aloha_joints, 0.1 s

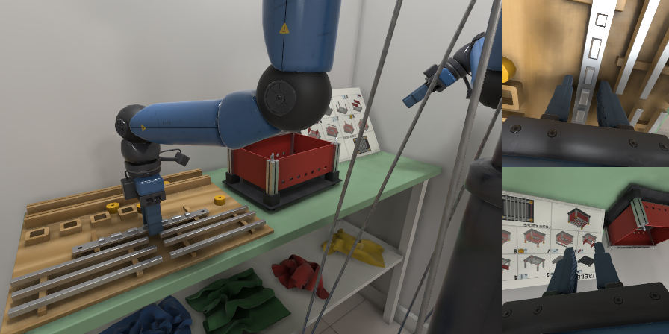R joints 47 2 109 48 -108 -78, 432 -361 252, 47 53 -70, -75 66 0, 26. L joints 45 -6 90 0 -84 62, 301 431 30, 0 -1 -100, -96 -28 0, 36. Torso joints 845. Base. Camera -263 379 362, 89 -28 -35, -30 -95 0
[0.778, -0.110, 1.574, 0.007, -1.468, 1.074, 0.38, 0.820, 0.041, 1.901, 0.843, -1.893, -1.361, 0.28, 0.845, 0.000, 0.000, 0.000]

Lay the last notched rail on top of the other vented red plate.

[0.804, -0.095, 1.542, 0.002, -1.448, 1.047, 0.38, 0.820, 0.041, 1.901, 0.842, -1.893, -1.361, 0.28, 0.845, 0.000, 0.000, 0.000]
